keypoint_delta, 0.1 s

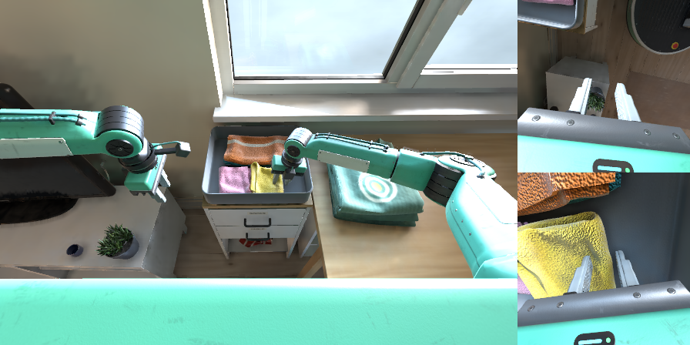R 83 684 448, -18 98 0, 98 18 1, 36. L -247 486 289, 0 100 1, 1 1 -100, 36. Base. Head 0 54. Camera 1460, 0 81 58, 100 0 0

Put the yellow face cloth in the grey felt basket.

R498502500510501500492498500 L500500500 B500500500
